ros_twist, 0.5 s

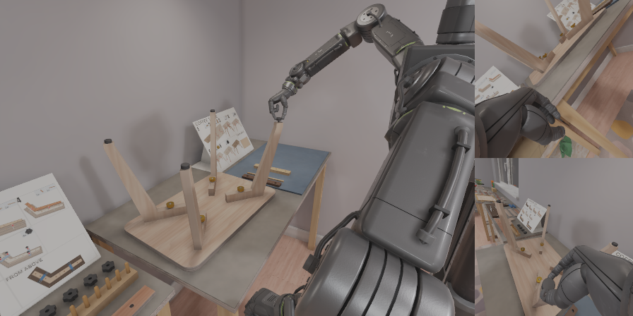R 509 -263 358, -22 38 -90, 87 50 0, 11, tips 13 19 104, 13 47 105, 6 37 56, -9 35 50, -18 34 45. L 303 285 11, 19 -5 -98, -93 29 -20, 13, tips 13 -27 104, 17 -52 106, 3 -52 105, -11 -52 102, -23 -54 92. Base. Camera 142 670 605, 47 -79 -39, -86 -51 -1

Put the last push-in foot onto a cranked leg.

right_twist: {linear: {x: -0.001, y: 0.000, z: -0.018}, angular: {x: 0.00, y: 0.00, z: 0.00}}
right_gripper: {position: 0.000}
right_thumb: {thumb_x: 0.004, thumb_y: 0.000, thumb_z: 0.000}
right_index: {index_x: 0.000, index_y: 0.000, index_z: 0.000}
right_middle: {middle_x: 0.000, middle_y: 0.000, middle_z: 0.000}
right_ring: {ring_x: 0.000, ring_y: 0.000, ring_z: 0.000}
right_little: {little_x: 0.000, little_y: 0.000, little_z: 0.000}
left_twist: {linear: {x: 0.000, y: 0.000, z: 0.000}, angular: {x: 0.00, y: 0.00, z: 0.00}}
left_gripper: {position: 0.013}
left_thumb: {thumb_x: 0.000, thumb_y: 0.000, thumb_z: 0.000}
left_index: {index_x: 0.000, index_y: 0.000, index_z: 0.000}
left_middle: {middle_x: 0.000, middle_y: 0.000, middle_z: 0.000}
left_ring: {ring_x: 0.000, ring_y: 0.000, ring_z: 0.000}
left_little: {little_x: 0.000, little_y: 0.000, little_z: 0.000}
cmd_vel: {linear: {x: 0.000, y: 0.000}, angular: {z: 0.000}}
